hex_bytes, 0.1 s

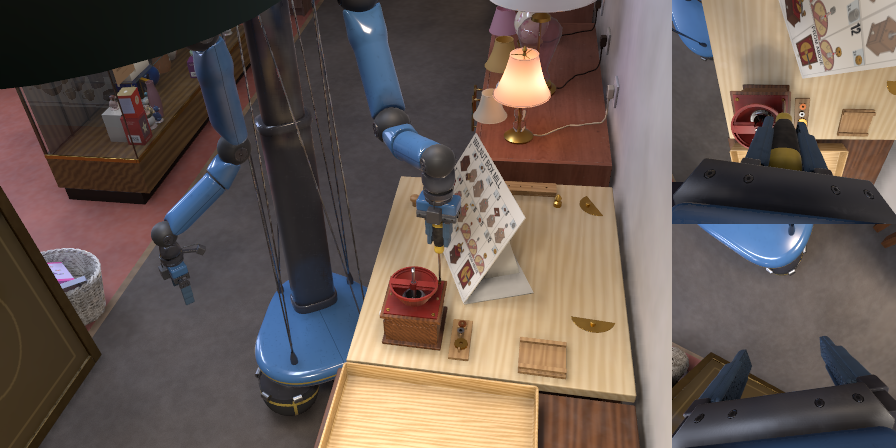R -617 1385 1510, 0 100 0, 53 0 -85, 94. L 142 1055 1265, 0 100 -1, 91 0 -41, 30. Base. Camera 2111, -6 61 79, 99 10 0

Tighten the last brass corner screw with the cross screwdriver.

8008008008008008000007FB80580480A7FF526FFE800800800
